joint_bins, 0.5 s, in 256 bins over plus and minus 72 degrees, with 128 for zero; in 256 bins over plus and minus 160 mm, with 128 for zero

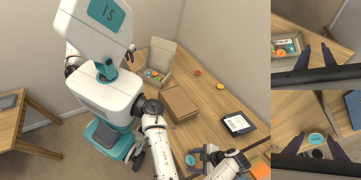R joints 84 146 -100 118 104 -91 -133, 33 -494 17, -8 35 -93, -98 -22 0, 78. L joints 127 36 -118 111 -73 72 -116, 452 152 142, 18 -1 -98, 5 100 0, 37. Torso joints 264. Base. Camera -183 -330 794, 49 35 -80, 52 -85 -6

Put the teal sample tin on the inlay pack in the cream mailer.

128 128 128 128 128 128 127 143 128 128 128 128 128 128 128 73 128 128 128 128
